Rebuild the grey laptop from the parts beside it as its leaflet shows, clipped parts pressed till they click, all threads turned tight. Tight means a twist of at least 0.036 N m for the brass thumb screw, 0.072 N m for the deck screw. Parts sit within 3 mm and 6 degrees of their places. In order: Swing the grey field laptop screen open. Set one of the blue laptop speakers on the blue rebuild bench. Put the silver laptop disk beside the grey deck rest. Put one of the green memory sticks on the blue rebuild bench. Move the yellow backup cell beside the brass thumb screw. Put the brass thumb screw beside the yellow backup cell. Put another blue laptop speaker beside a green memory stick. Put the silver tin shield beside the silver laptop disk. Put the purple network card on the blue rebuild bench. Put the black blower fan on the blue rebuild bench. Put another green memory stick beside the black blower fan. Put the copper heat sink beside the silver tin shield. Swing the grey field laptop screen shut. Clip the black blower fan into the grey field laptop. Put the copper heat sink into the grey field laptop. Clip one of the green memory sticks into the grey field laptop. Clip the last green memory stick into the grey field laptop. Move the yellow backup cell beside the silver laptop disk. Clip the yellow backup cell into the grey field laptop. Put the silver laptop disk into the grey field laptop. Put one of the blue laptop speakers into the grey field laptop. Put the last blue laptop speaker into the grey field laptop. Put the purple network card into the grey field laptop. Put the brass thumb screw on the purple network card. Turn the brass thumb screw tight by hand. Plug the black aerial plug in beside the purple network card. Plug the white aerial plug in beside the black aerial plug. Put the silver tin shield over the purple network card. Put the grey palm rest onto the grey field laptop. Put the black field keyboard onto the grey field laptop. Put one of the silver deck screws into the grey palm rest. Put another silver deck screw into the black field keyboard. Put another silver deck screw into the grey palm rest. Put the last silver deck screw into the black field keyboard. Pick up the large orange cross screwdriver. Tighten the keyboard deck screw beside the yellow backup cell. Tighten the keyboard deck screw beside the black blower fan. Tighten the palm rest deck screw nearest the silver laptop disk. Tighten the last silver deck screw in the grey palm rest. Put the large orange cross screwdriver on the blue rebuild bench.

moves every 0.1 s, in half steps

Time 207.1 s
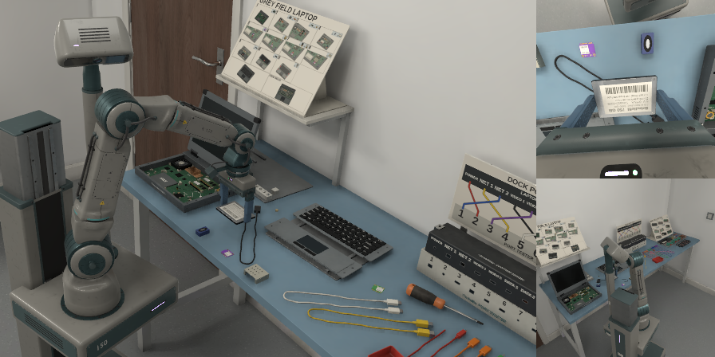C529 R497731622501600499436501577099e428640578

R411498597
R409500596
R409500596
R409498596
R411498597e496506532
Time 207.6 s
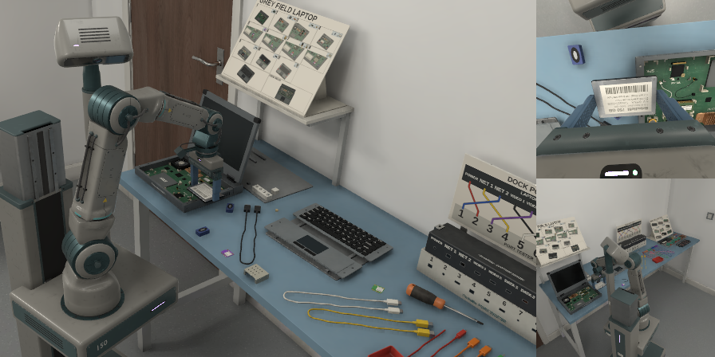C529 R474731648501600499436502576099e425640583

R409500596e499508538
R411500597e505510544
R412498595
R413500593
R420508586
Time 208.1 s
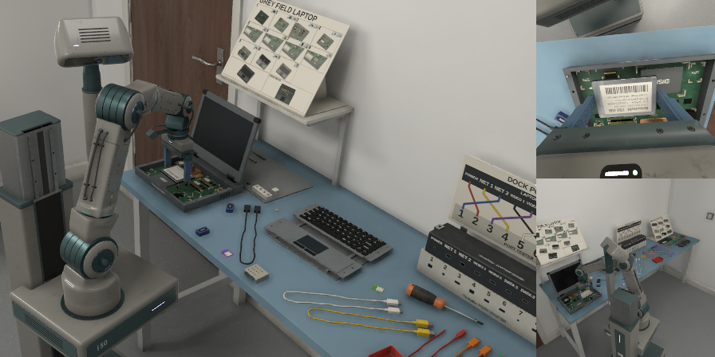C529 R450731674501600499436502577099e426643595

R432516572
R455530548
R476542526
R492540509499500502500
R499526502
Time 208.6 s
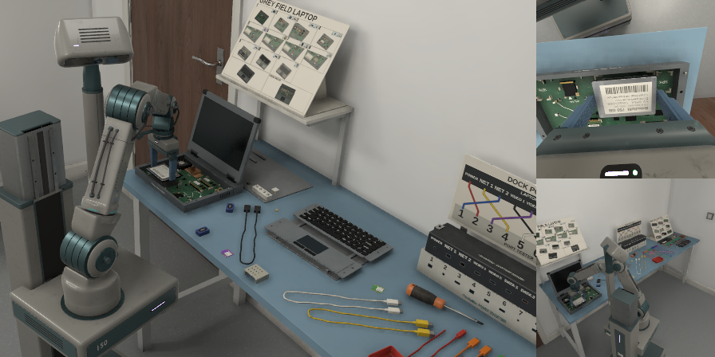C529 R439740686500600499435501576099e428648605

R501512498
hold
hold
hold
R500504500501500498500
R500510500502500497500
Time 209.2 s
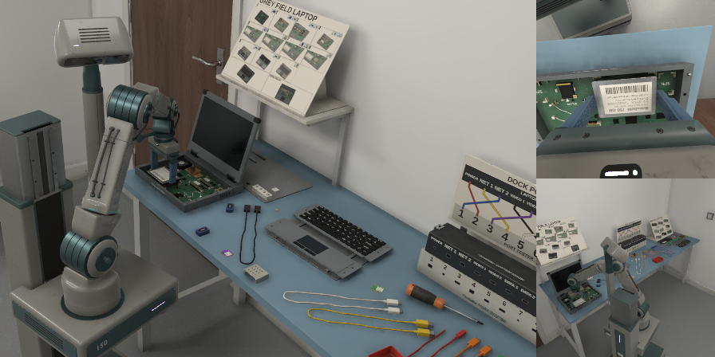C529 R439742685501600499435501576099e428648606

R500514500
R500512500
R500510500
R500506500
R500504500
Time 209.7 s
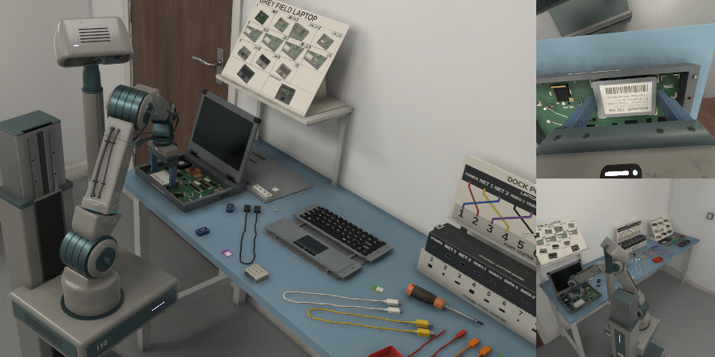C529 R439745686502600499435502576099e429649607

hold
hold
R500500500500500500508
hold
R500500500500500500510
R500500500500500500504
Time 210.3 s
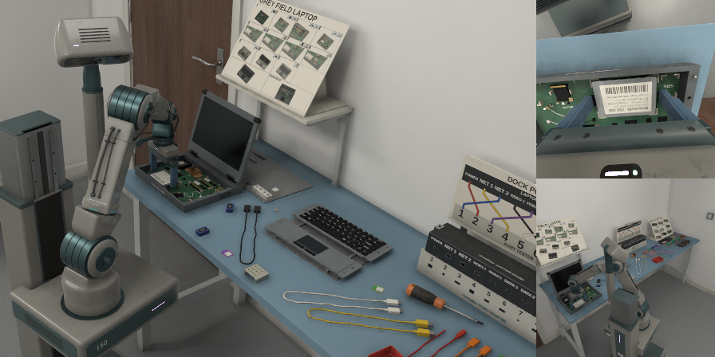C529 R439745686502600499435502576109e429649607

hold
hold
R500496500
R498490499
R501474498
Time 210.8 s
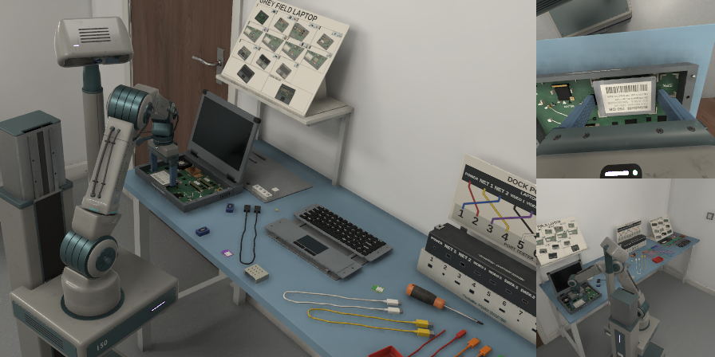C529 R439743686502600499435502576103e429648606

R504454497
R515444490500506500500
R536448477500516500500
R566462461500526500460
R589480444500536500460
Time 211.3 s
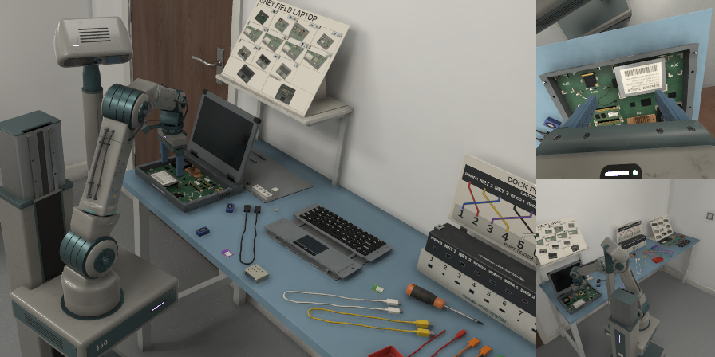C529 R450731679502600499447501585080e427645600

R604494434500542500460
R610500431502544501481
R612500432500546500500
R612500432500546500500
R608502435500544500500
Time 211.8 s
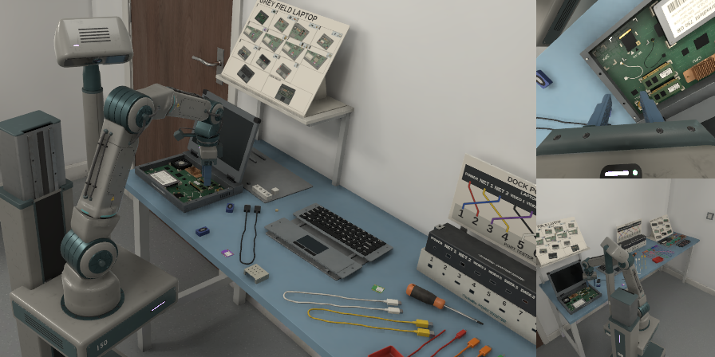C529 R479731661501600500486500599046e431644592

R603506436500542500500
R585514447500534500500
R559528464500524500500
R532532479498514499500
R512530491
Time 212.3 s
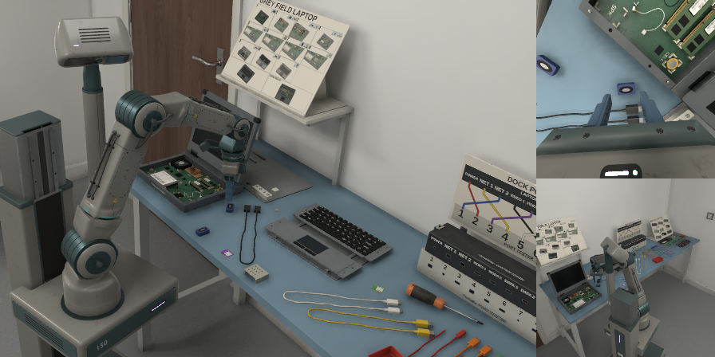C529 R495737651500600499509501600046e438646591

R504518497e498502508
R500508500
hold
hold
R499510502
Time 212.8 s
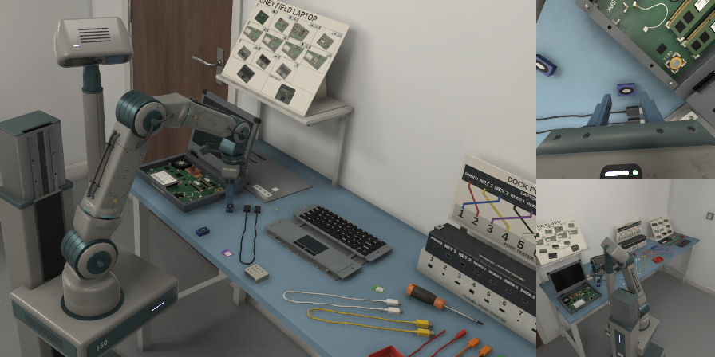C529 R495739651501600499509501600046e438646593

R499522502
R499532502
R499532502502500501500
R499526502
R500516500
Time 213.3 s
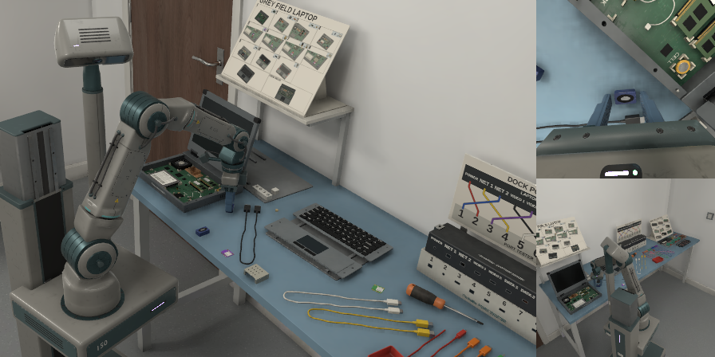C529 R495746651500600500509500600046e440648594

hold
R500500500500500500484
hold
R498500499
hold
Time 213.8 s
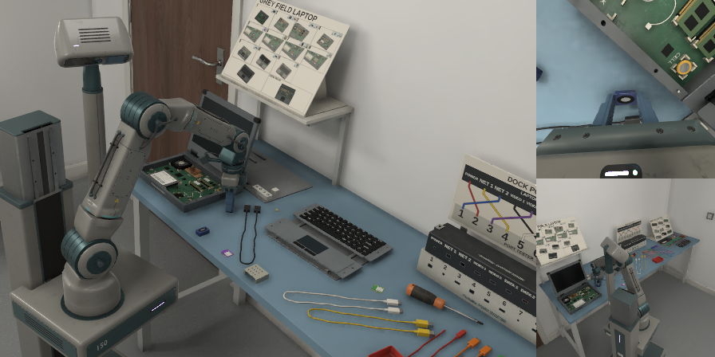C529 R495746651500600500509500600035e440648595

hold
R500500500500500500494
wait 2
R500498500
R500490500
R500476500500498500500
R497454501500496500500
R493436505500492500500
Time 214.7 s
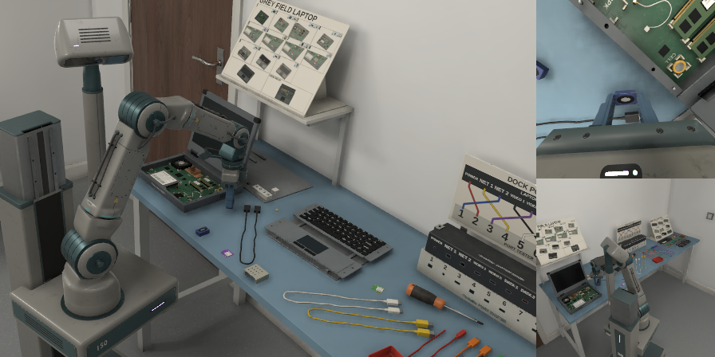C529 R495741651500600500508500600035e439647593

R472438517500474500500
R450452532500454500500
R428472547500432500500
R413490557500416500500
R406498562500408500500
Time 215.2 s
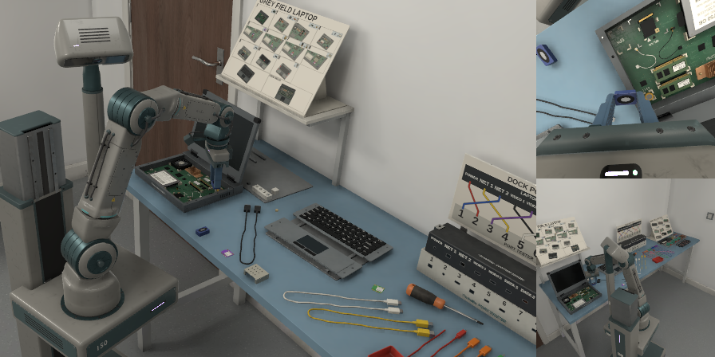C529 R481731661500600500460500592035e433644592

R403500562500408500500
R403500562500408500500
R403500562502408501500
R404500561502408501500
R406500562500406500500
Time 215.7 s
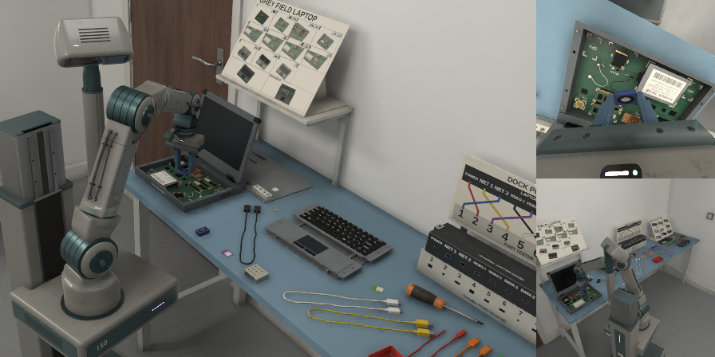C529 R455731678500600500405500530035e431646597

R405500563500406500500
R406500562500408500500
R410504557502412501500e498518545
R418510552502420501500e499520547
R436522540500440500500
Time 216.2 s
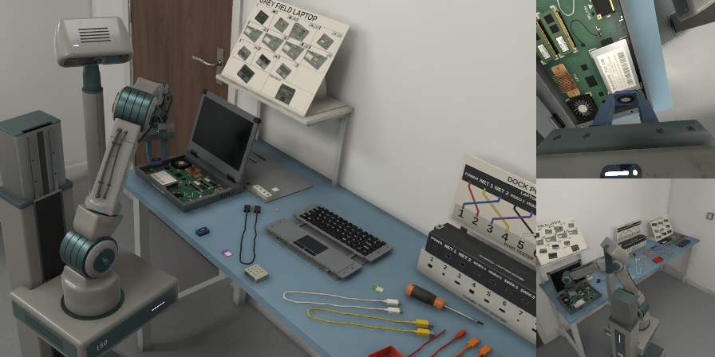C529 R431732694500600500414500450035e432650609

R463534525500464500500
R482536511502482501500
R494528503
R500514500
hold
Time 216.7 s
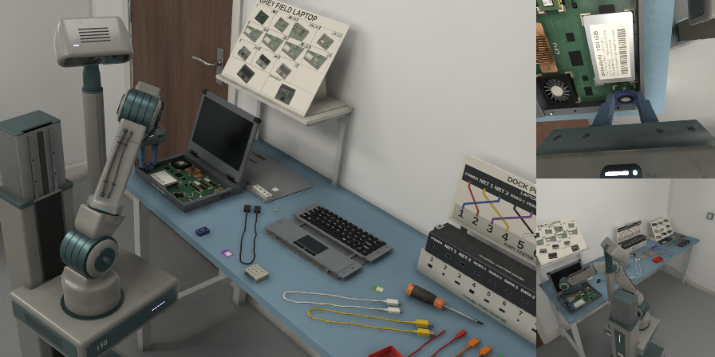C529 R425739697500600500424500435035e433653614

R501500498
hold
hold
R502502501
R504506500499500497500
R504510500
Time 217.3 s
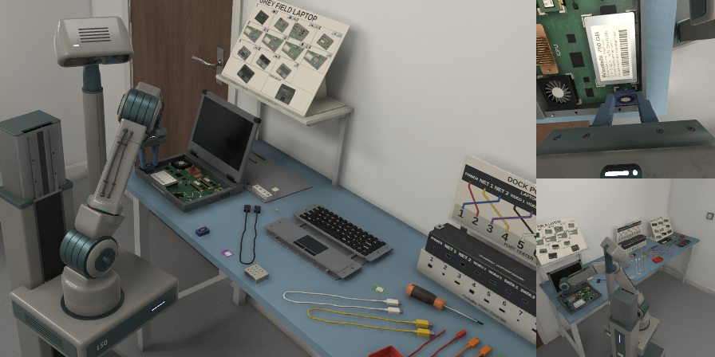C529 R426740697501600500424501435035e433654614

R502512501
R500512500
R498510499
R499510497
R498510499
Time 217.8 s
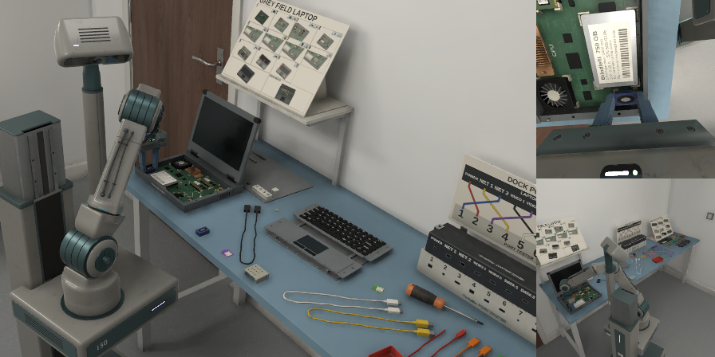C529 R426743697501600500424501435035e434654615

R500508500
R501506498
R501502498
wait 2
R501500498500500500508
hold
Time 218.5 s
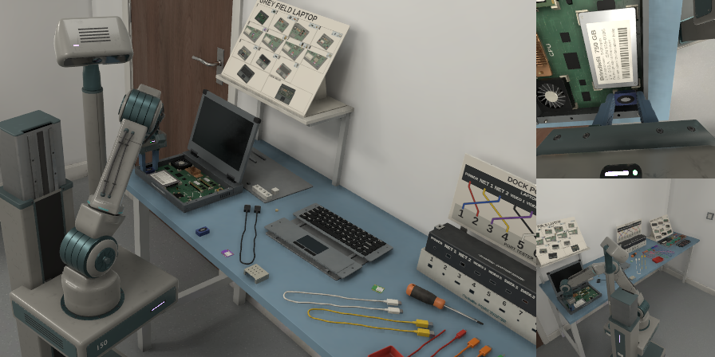C529 R426744697501600500424501435035e434654615

R503498499500500500510
R502498501498500499503
hold
R499500502
R500498500
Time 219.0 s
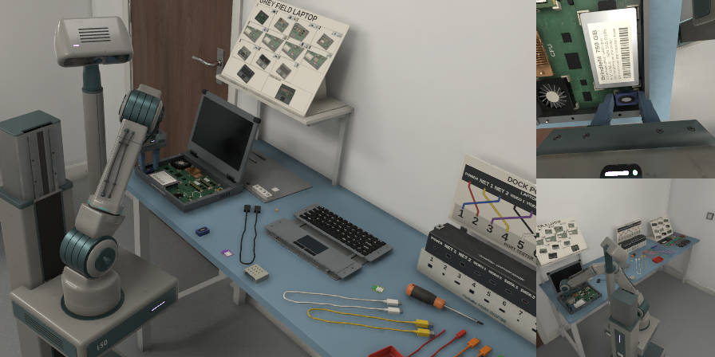C529 R426744697501600499424500435038e434655616

R500492500
R500476500
R501458498
R508448486
R520448465
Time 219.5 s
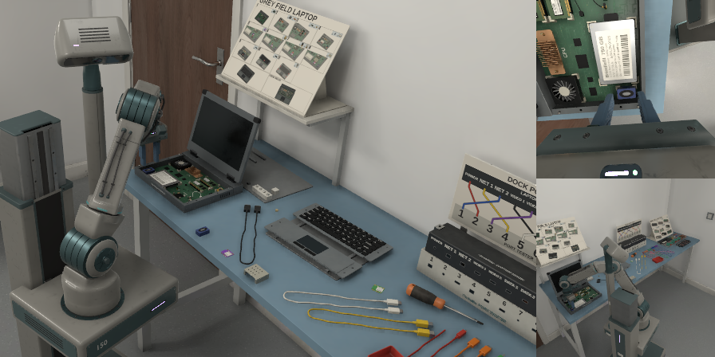C529 R427735695502600499424501435038e433652612

R537460438500500500508
R555478414
R567492398
R572498389500502500500
R570500388
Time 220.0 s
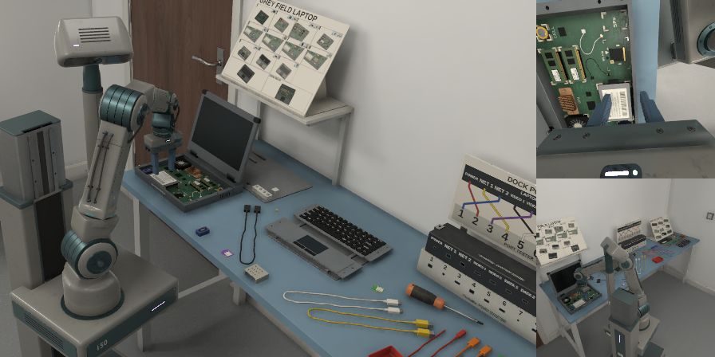C529 R443731670501600500423501436046e428643591

R570500388
R572500389
R573500387
R572500389
R572500389
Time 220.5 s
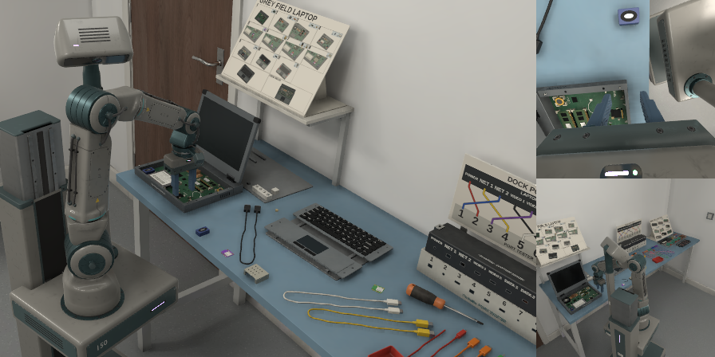C529 R462731640501600500423501436046e414638576

R571502391
R569504394498502499500
R556512412
R540526437
R522532464
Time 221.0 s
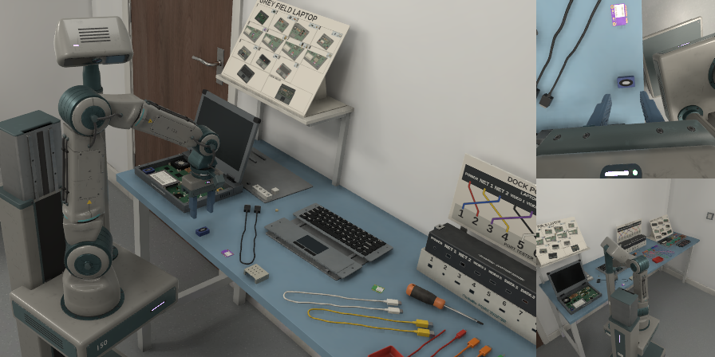C529 R476735617501600499423500436046e410638572

R511530485
R502520497
hold
hold
R500500500
hold
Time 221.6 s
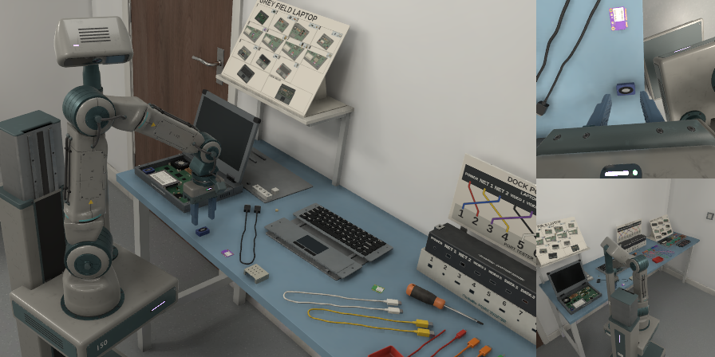C529 R477738617501600499423500436046e412638573

R500506500
R501516498
R501526498499500502500
R501534498
R498532499
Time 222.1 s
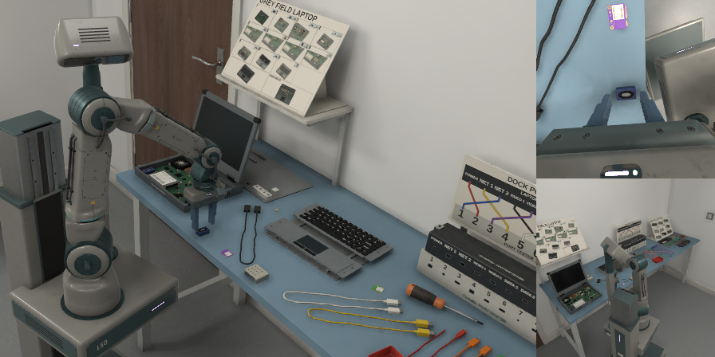C529 R477743616500600499423499436046e416638573

R498522499
R500510500
hold
R500500500502500501484
hold
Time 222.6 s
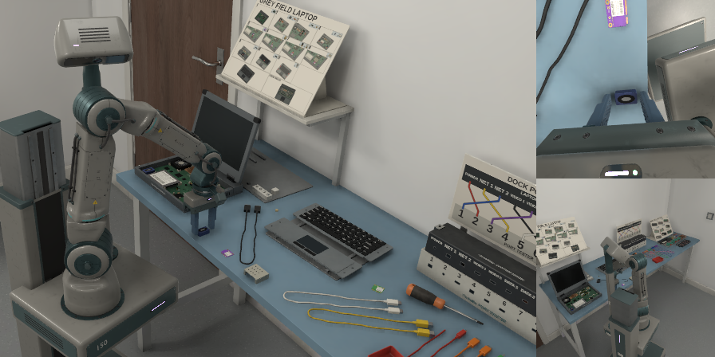C529 R477746616500600499423499436044e418638574

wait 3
R500500500500500500494
hold
hold
R500494500
R500486500
R500468500
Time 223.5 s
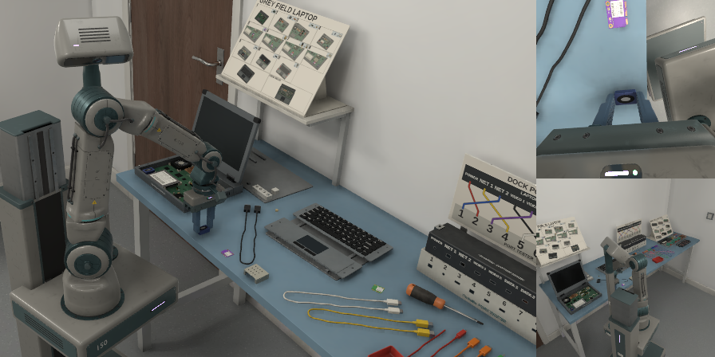C529 R477744616500600499423499436035e417638573

R498446503
R492436518496500503500
R483442543494500506500
R473460572491498511500
R461480597489498515500
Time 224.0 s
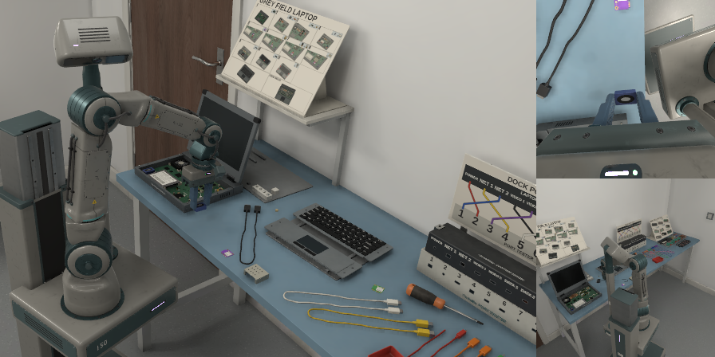C529 R473731628495600494423492436035e415638574

R457498613487500515500
R457506613487500515500e582522558
R463514594490498513500e568526559
R473528565495498509500
R485534535497500505500
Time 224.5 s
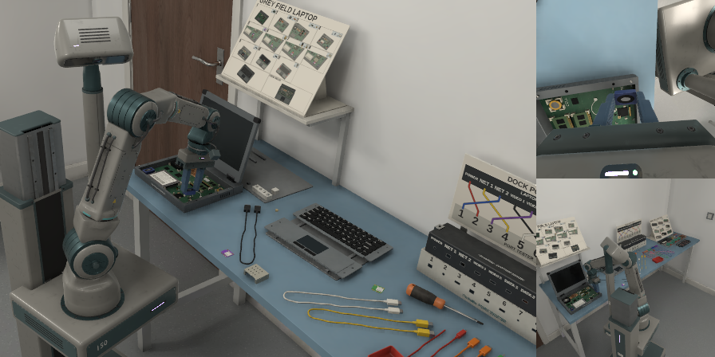C529 R464735652484598485426478437035e434644587

R495530513
R499520502
R501508498
hold
hold
hold
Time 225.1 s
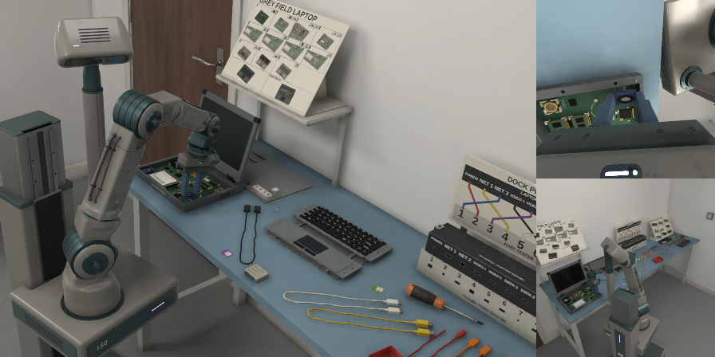C529 R463738652484597485426478437035e437645590

R498504499
R499508497
R497512496
R498516495
R499514497
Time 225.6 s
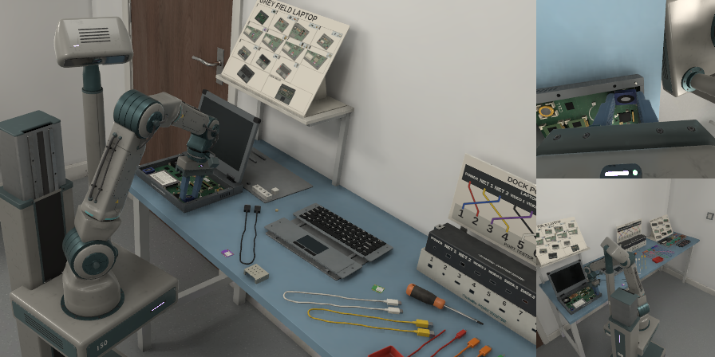C529 R463741652484597485426478437035e437645590

R500512500
R500508500
hold
R500502500
hold
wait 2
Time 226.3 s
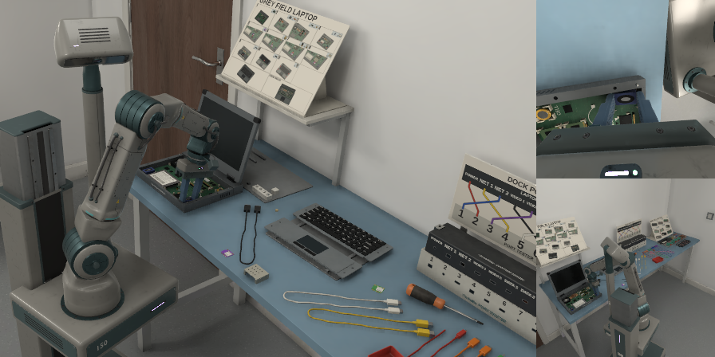C529 R463743652484597485426477437035e438646590

R500500500502500501507
hold
R500498500500500500510
R500498500500500500503
hold
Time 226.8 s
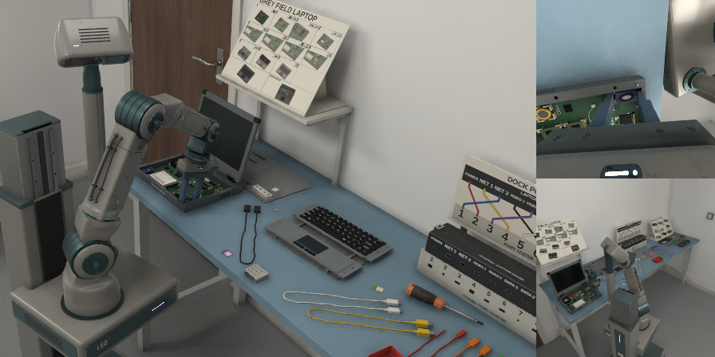C529 R463743652483597485426477437038e438646590

hold
R500496500
R500490500
R502478497498502499500
R504460493499504497500
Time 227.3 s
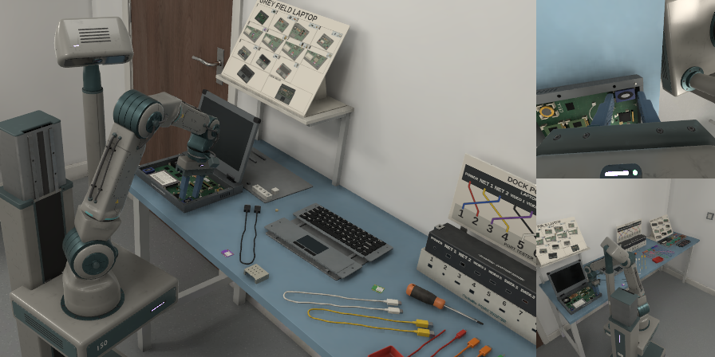C529 R463739651483597485425478438038e437645589

R513452477501516494500
R527456453503536486500
R546472427505558480500
R559486407508576477500
R568498396512584475500
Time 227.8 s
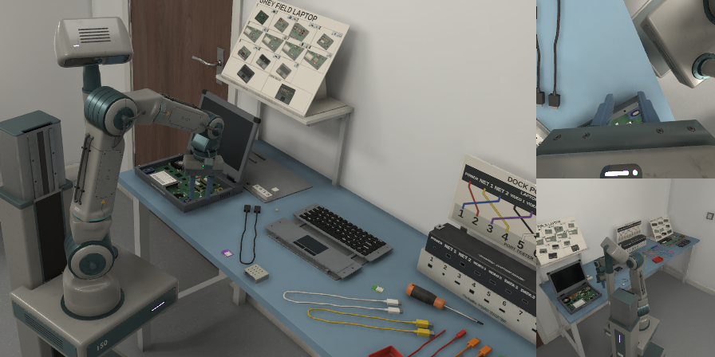C529 R474731634495600496402494480038e423640578

R567500393515586477500
R567500393518588480500
R568498391521588482500
R566500395525584484500
R562504402527578488500
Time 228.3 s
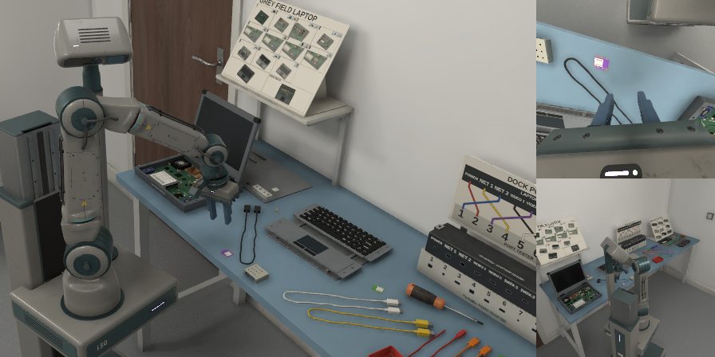C529 R492731606515598513417505556038e408638570

R552516419523564492500
R534530443516542495500
R518538471508522498500
R507532488
R501520498
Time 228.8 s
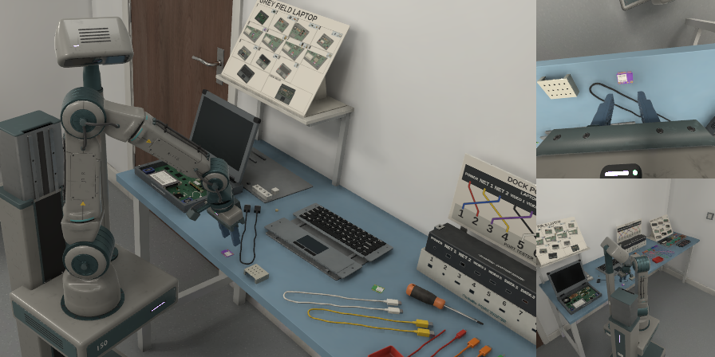C529 R498739595522596518436500577038e410638569

R499510502500500500500
hold
R500500500
hold
R500490500
R500478500
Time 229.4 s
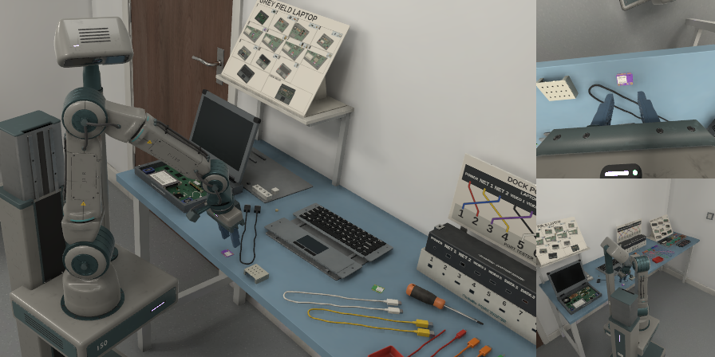C529 R498739595522596518436500577038e411638569

R497468501492500509500
R494462499480500523500
R493468496465500542500
R491482492451502558500
R492498493445504565500
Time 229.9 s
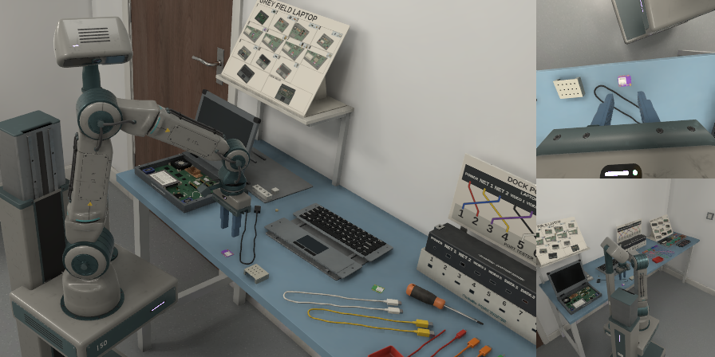C529 R496731594495600495437501577038e422639571

R491504495443504564500
R491514495453502554500e625544543
R495532497469502535500
R497540498483500518500
R498534499493500508500
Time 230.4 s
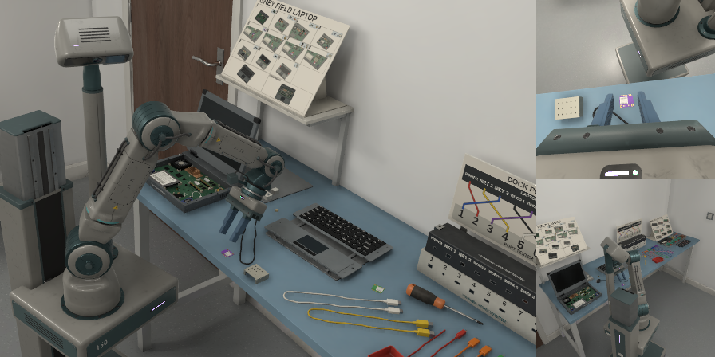C529 R495736594457582462438504578038e450648580

R498522499
hold
R500502500
hold
hold
R497508498506498494500
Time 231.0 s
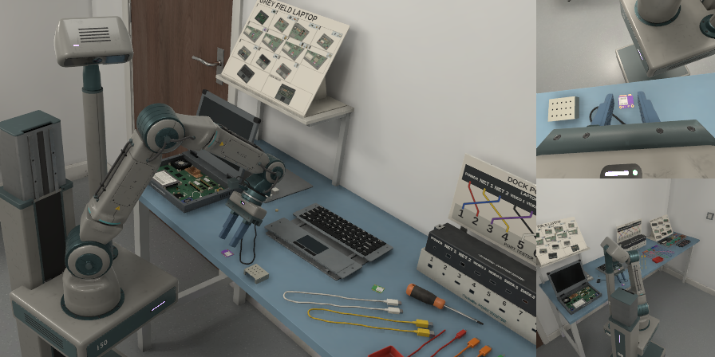C529 R495739594456581462438503578038e452649580

R496516495511498488500
R493524492519498483500
R494530490522496478500
R494528490517496482500
R497522494510498490500
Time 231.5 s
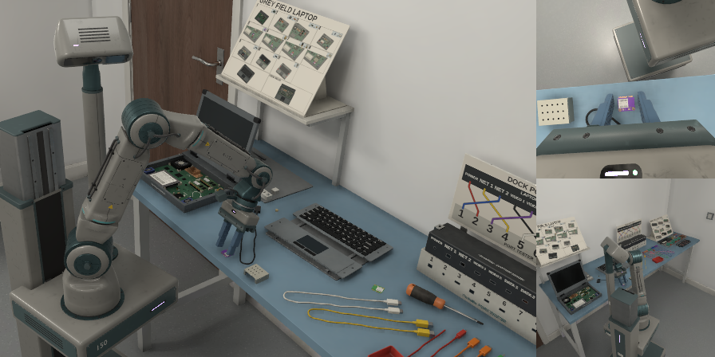C529 R493746592470592474436501577038e443645576

R501516498
R500508500
R500504500
hold
R500502500500500500482
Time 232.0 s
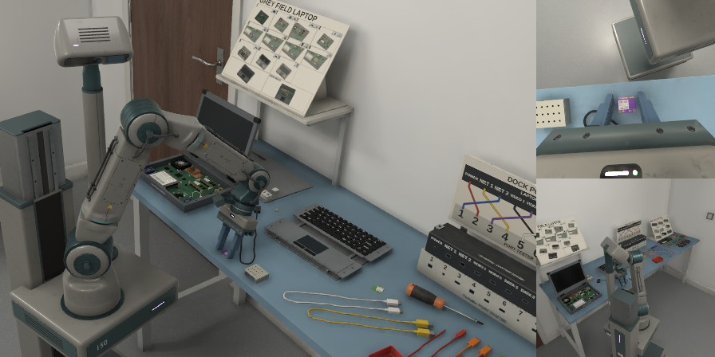C529 R493748591471593475436501577038e443645576

hold
hold
hold
R498496499
R497486501
R499480502
